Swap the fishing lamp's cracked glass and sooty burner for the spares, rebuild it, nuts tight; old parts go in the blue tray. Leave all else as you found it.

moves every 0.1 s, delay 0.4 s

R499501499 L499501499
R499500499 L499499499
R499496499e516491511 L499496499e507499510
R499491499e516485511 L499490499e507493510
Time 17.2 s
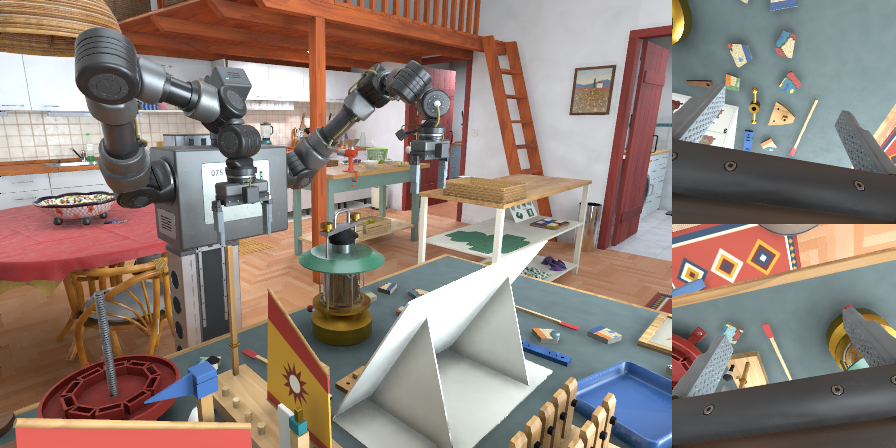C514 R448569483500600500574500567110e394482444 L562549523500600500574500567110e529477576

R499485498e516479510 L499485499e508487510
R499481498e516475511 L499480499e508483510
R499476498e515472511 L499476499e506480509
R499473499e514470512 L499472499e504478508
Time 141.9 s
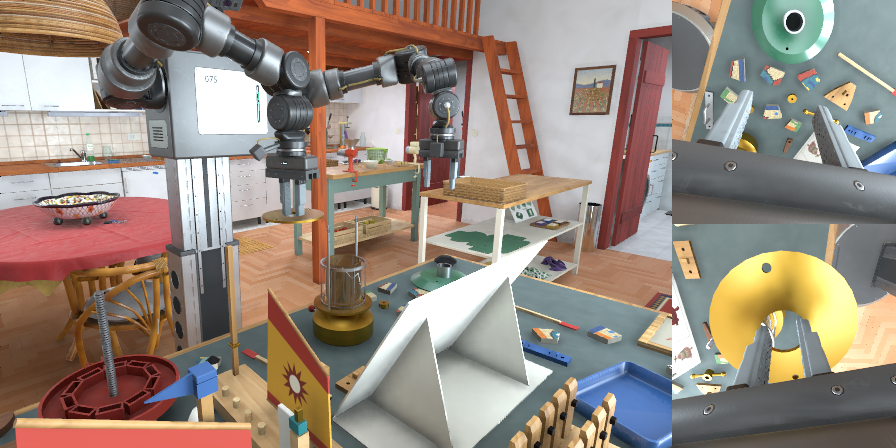C514 R475557474500600499417501556026e427459440 L573549538500600500583500444060e557460590

R490561498
R494562499
R497562499
R499562499
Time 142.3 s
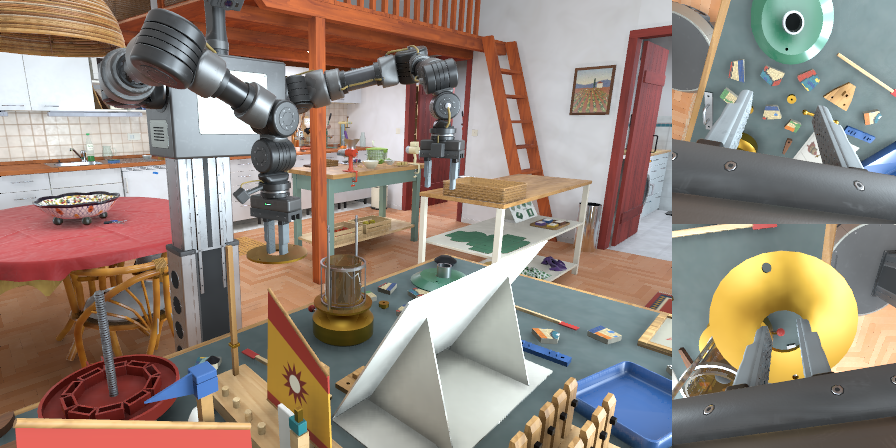C514 R466579474500600500417500556026e425476436 L573549538500600500583500444060e557460590

R499561500e515543523
R499554500e515537524
R499544499e510534521
R500531499e506528517
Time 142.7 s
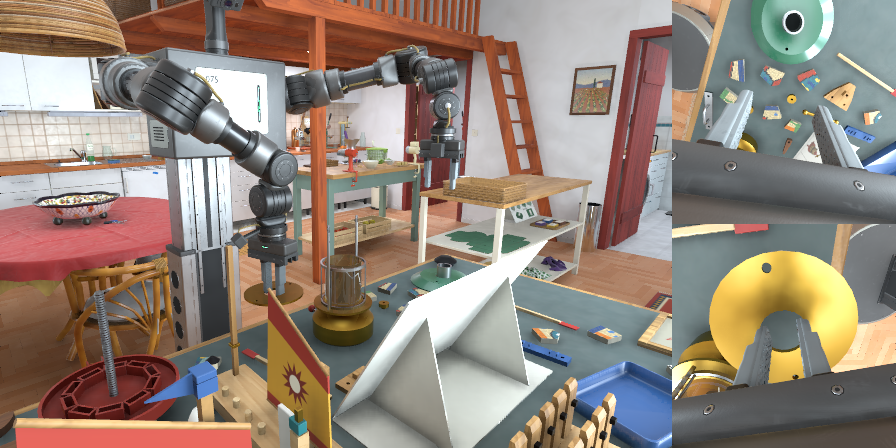C514 R464603474500600500417500556026e425495437 L573549538500600500583500444060e557460590

R499520500e505520514
R500509499
hold
R499502499
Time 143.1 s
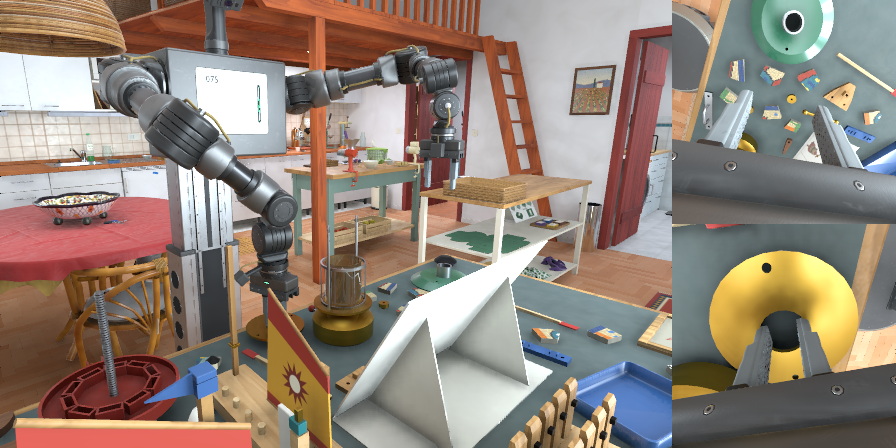C514 R464622474500600500417500556026e426511442 L573549538500600500583500444060e557460590

hold
hold
R499502499500500500490 L492494493500504500500
R499500499 L483488486500509500481
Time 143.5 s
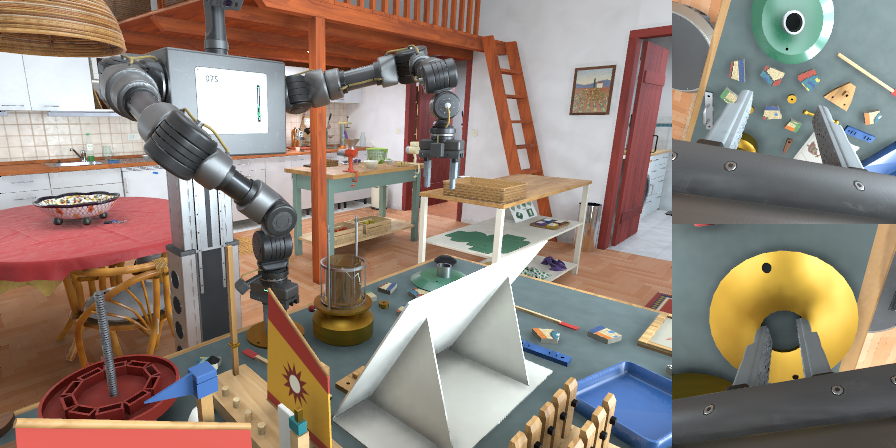C514 R464625474500600500417500556026e425516443 L573549538500600500583500444060e557460590

R499489499 L469485475500517500500
R498475498500500499497 L458487468500524500500
R497459496 L450489464500529500500
R493448492 L447491465500530500500e494492481
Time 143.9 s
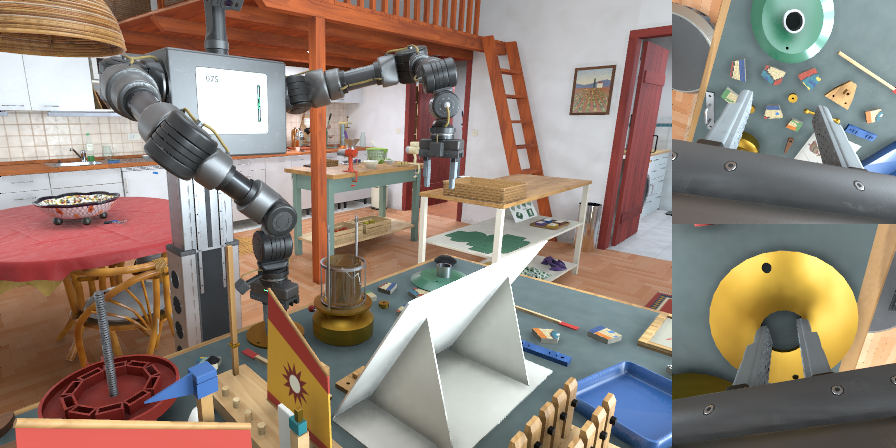C514 R464625474500600500417500556025e425516443 L572548537500600500581500441060e557460590

R488444487 L445493469500530500500e493491482
R484444481 L444494472500530500500e492491482
R480447477 L443496475500531500500
R477449473e486454486 L442496477500532500500
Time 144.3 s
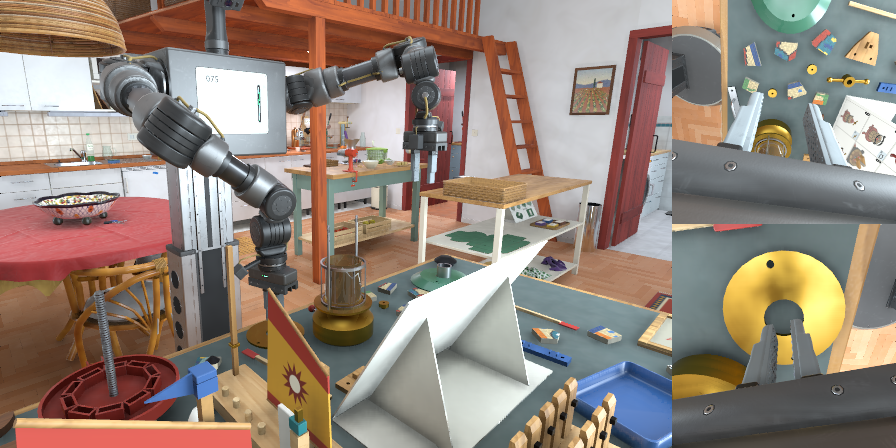C514 R464614473501600500417501556015e423510439 L556543526500600500558500419041e554456581

R474452471501500501500e483455487 L441497481500532501500
R473453469 L439498484500533501500
R472455468 L439499489500533501500
R472456467 L439499492500534500500
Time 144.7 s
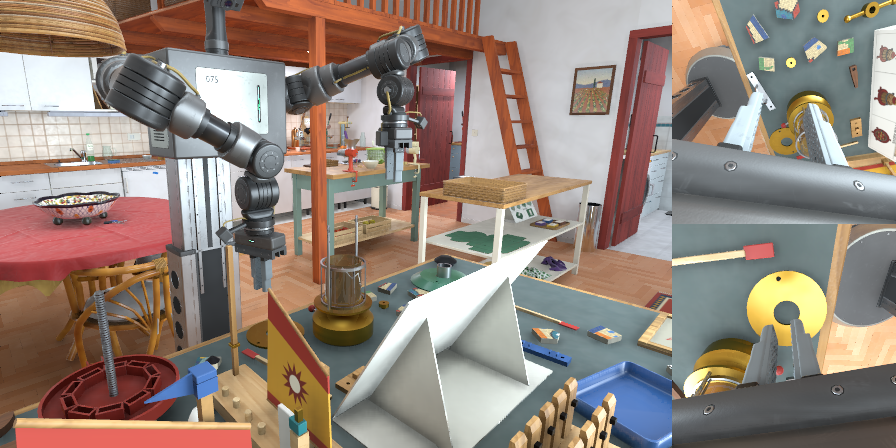C514 R458592467501600499417501556015e416494430 L535541516501600500521500402041e549451568

R471458465 L439500495500534500500
R470459464 L438501498500535500500e485494483
R469460463 L438502503501535501500e484493484
R468461463 L439503507501536500500
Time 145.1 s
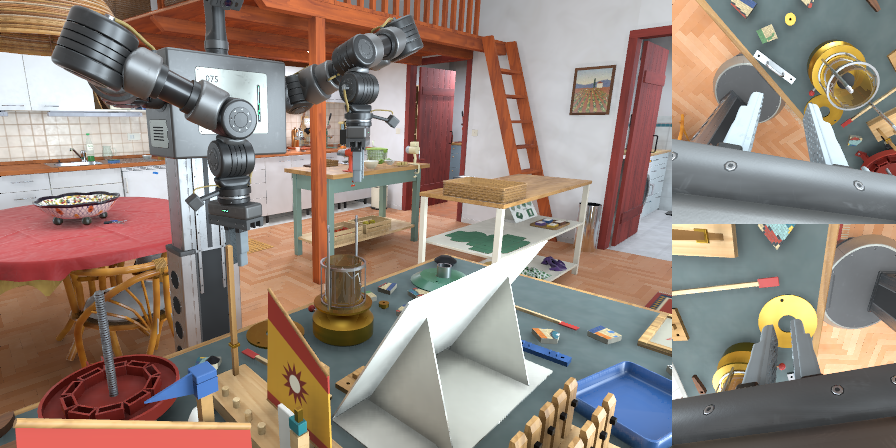C514 R447574455501600500417500556015e401478423 L512540511500600500477500403041e542448555

R468462462e471468504 L439504511500537500500
R467463462e472464507 L441505514500538500500
R467464461e474464510 L443508518500537501500
R467465460e475470510 L448512520500536501500
